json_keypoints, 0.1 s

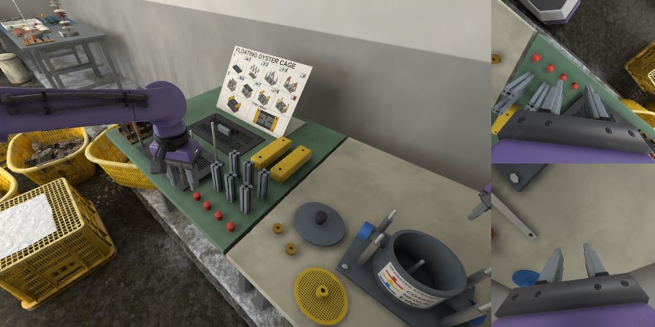R 438 -586 85, 5 -12 -99, 91 41 0, 41. L 506 158 152, 0 0 -100, 24 97 0, 40. Base. Camera 133 1 556, 74 1 -68, 1 -100 0
{"right": {"points": [431.6, -572.0, 204.1, 410.4, -598.5, 85.2, 465.7, -574.0, 85.2]}, "left": {"points": [505.9, 157.8, 271.7, 513.4, 187.1, 151.7, 498.9, 128.4, 151.7]}, "base": [0.0, 0.0, 0.000]}

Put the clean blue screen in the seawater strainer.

{"right": {"points": [398.6, -632.7, 195.8, 377.2, -659.8, 76.9, 432.5, -635.3, 76.8]}}
